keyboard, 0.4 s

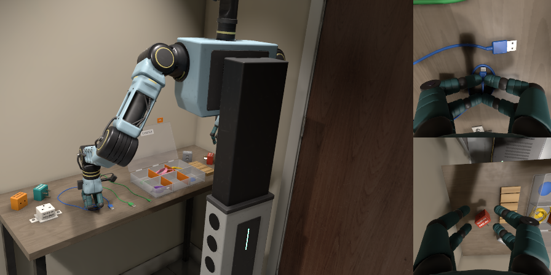R 119 568 1602, 0 100 0, -74 0 -67, 40, tips 19 -28 131, 19 28 131, -19 28 131, -19 -28 131. L -367 710 1148, 1 100 0, 50 0 -87, 1, tips 19 10 107, 19 -8 107, -19 -6 111, -19 5 111. Base. Camera 1465, 3 33 95, 100 -8 0

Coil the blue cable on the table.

L> a2 s1 q48 x1
